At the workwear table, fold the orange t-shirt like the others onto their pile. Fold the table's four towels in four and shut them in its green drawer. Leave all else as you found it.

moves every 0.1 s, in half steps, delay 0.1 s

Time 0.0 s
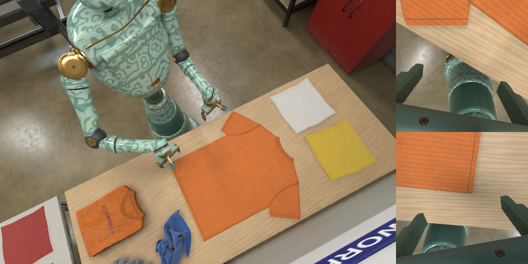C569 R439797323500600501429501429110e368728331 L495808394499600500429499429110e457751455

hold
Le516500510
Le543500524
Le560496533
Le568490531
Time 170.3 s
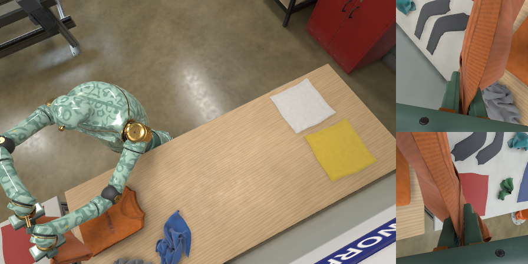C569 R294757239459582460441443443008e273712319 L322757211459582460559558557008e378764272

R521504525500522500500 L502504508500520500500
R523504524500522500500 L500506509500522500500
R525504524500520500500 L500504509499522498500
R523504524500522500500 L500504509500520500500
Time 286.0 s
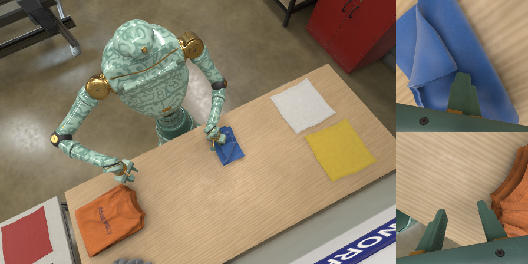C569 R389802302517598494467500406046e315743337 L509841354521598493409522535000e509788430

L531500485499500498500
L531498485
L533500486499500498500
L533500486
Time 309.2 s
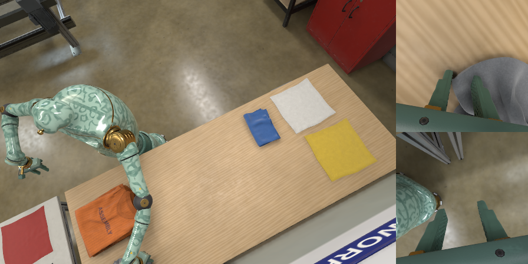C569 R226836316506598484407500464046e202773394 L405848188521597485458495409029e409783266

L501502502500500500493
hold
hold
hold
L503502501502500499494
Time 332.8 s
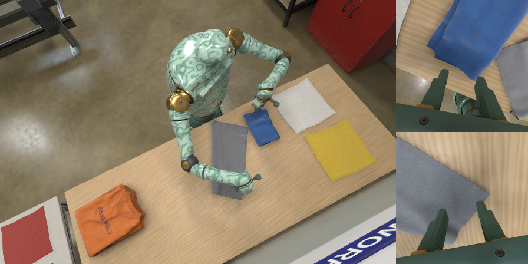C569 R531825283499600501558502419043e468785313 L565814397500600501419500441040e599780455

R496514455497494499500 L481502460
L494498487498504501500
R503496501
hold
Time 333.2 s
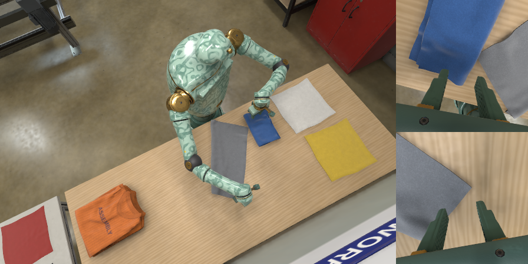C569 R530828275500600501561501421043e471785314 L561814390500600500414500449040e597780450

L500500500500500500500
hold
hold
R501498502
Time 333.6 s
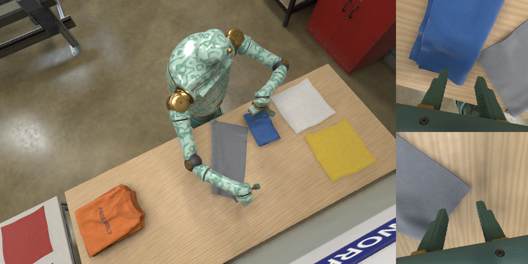C569 R531828275500600500561500421043e471785314 L562814390500600500414500449040e597780450

R501500502
hold
hold
hold
R503516501503502501500
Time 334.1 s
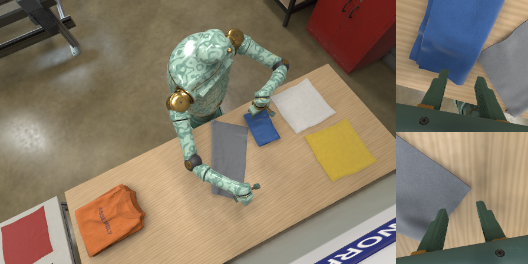C569 R531828275500600500561500421043e471785314 L562814390500600500414500449040e597780450

R505534502503506501500
R505542502504508503500
R504540500504508503500
R505540502504508503500
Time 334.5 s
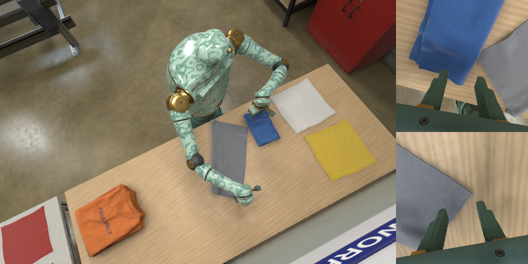C569 R532837276498600503557504418043e474787316 L562814390500600500414500449040e597780450

R505538502503508501500
R503534501
R500530500 L498500501
R498528501
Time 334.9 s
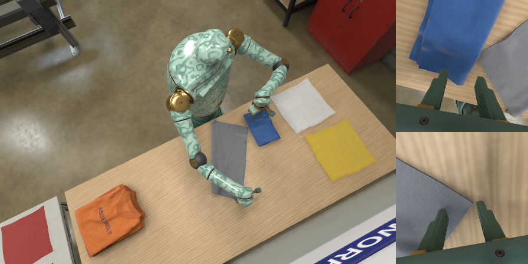C569 R533845276498600505554505416043e477788317 L562814390500600500414500449040e597780450

R498526501
R498516501
hold
R500498500
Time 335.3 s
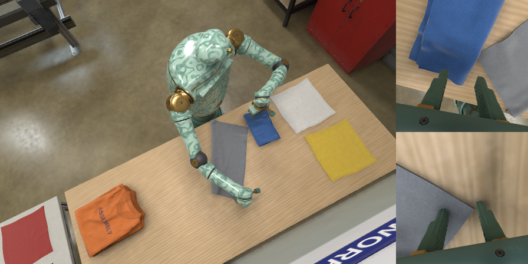C569 R533848276498600505554505416043e477789318 L561814390500600500414500449040e597780450

hold
hold
R500500500
R498502501
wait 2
R500500500
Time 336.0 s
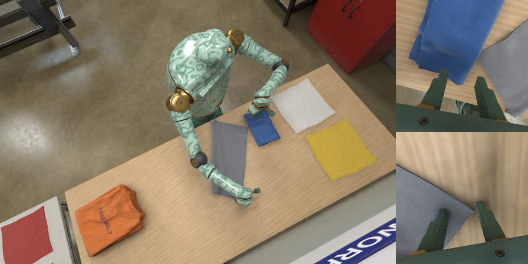C569 R533849276498600505554505416043e477790318 L561814390500600500414500449040e597780450

hold
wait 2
R500502500
hold
hold
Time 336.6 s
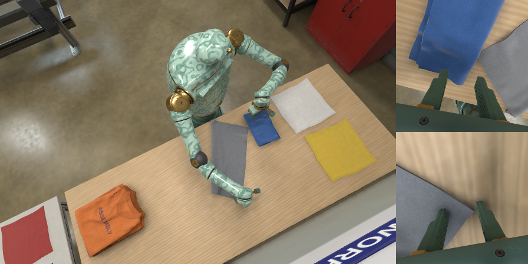C569 R533849276498600505554505416043e478789318 L561814390500600500414500449040e597780450

R498502501
R498504501
hold
hold
R500504500500500500493
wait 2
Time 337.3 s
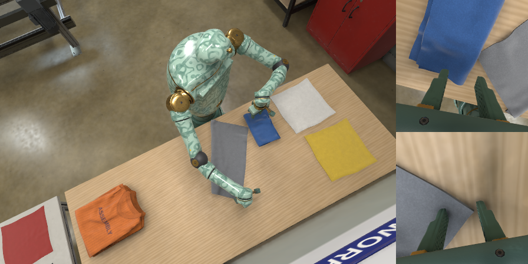C569 R533849276498600505554506416036e478789318 L561814390500600500414500449040e597780450

R500504500498500501500
R500502500498500501492
hold
R500504500
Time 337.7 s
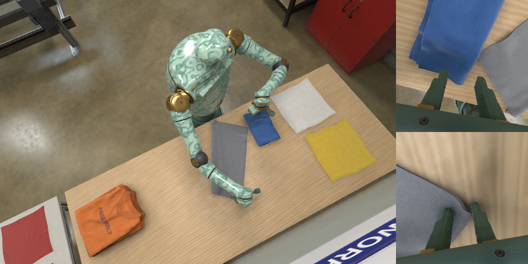C569 R533849276497600505554506416028e478789318 L561814390500600500414500449040e597780450

R498504501500500500494
hold
R500504500
hold
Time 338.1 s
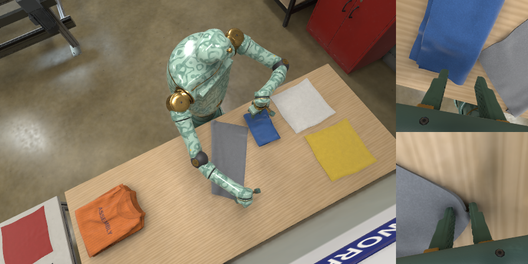C569 R533849276497600505554506416022e478789318 L561814390500600500414500449040e597780450

R500504500499500498494
hold
hold
hold
R500504500500500500494
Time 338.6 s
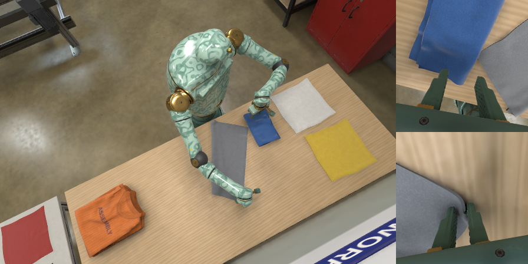C569 R533849276497600505554505416017e478789318 L561814390500600500414500449040e597780450

hold
hold
hold
R500504500500500500496
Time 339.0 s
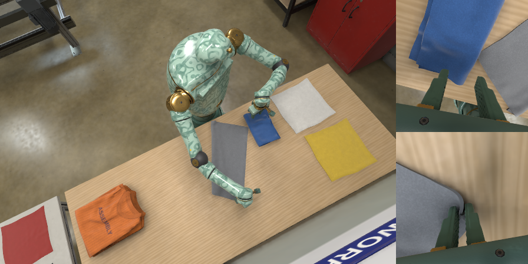C569 R533849276497600505554506416011e478789318 L561814390500600500414500449040e597780450

hold
hold
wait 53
R490488498498498501500
R483470497
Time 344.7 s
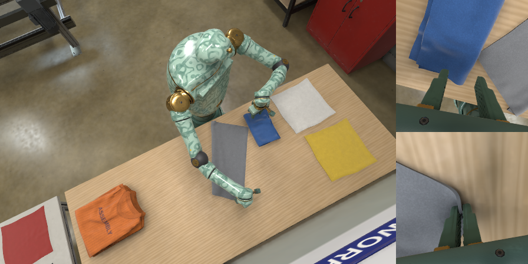C569 R533849276497600505554506416005e478789318 L561814390500600500414500449040e597780450

R480460494499498498500
R478458495 L497498499
R463466498503496496500 L491504491
R448476498506496495500 L482510482
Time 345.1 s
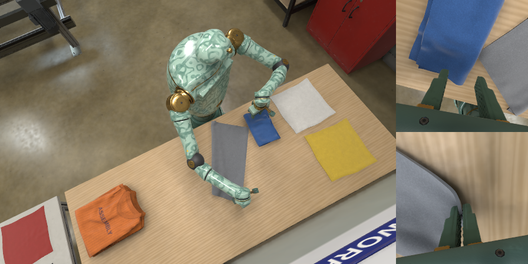C569 R528841275498600504556505417005e470788315 L561814390500600500414500449040e596780449

R439480498505496493500 L479510479
R437480499505496493500 L478510477
R438480501507496492500 L479510479
R438480501507496492500 L479512479
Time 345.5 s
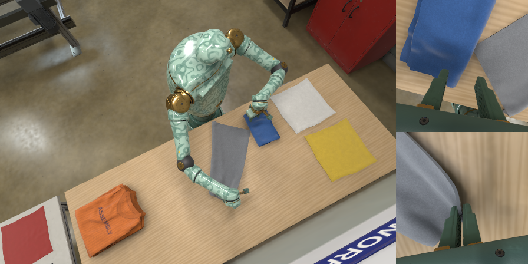C569 R515836274503600508558505419005e454788314 L557817385500600500414500449040e593782444

R440480500507496492500e440494500 L478510477
R438480501507496492500 L478510477
R436484504506496495500 L475514476e475518476
R433488508506496495500 L474518473e470522475
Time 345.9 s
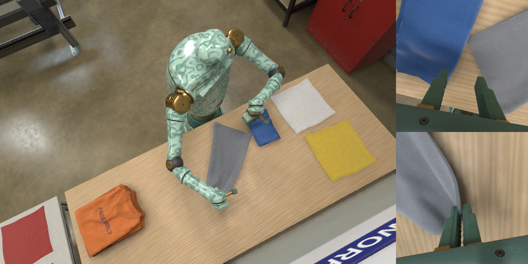C569 R502832274509599512561505421005e440786314 L552820380500600500414500449040e589784438

R434490510506496495500 L473520471e470520475
R434492510506496495500 L473518471e470518475
R435492512505498493500 L474518473
R433492513505498493500 L472520474
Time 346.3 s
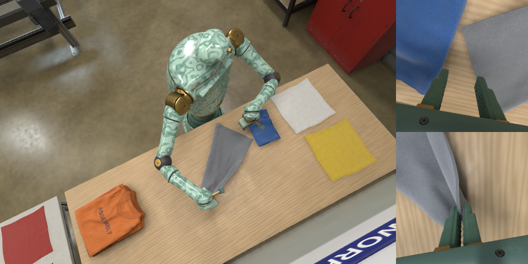C569 R488830276512598516563505423005e426781316 L546824373500600501414500449040e582788433

R432490511506496495500 L471520472
R437490508506496495500e450468515 L474518473
R463494507 L485510483
L496502495
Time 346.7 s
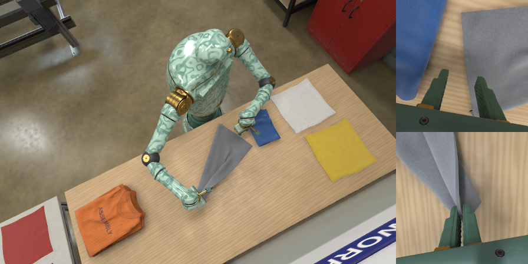C569 R474828278516597520565505424005e415775319 L541828368500600501414500449040e576790428

hold
hold
hold
hold
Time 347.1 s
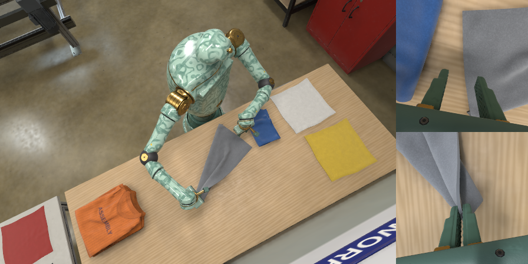C569 R474828279516597521565505424005e415775319 L541828367500600500414500449040e576791428

hold
hold
L512510483498514501500
L524522466499528503500e469530495
L527528460499534503500
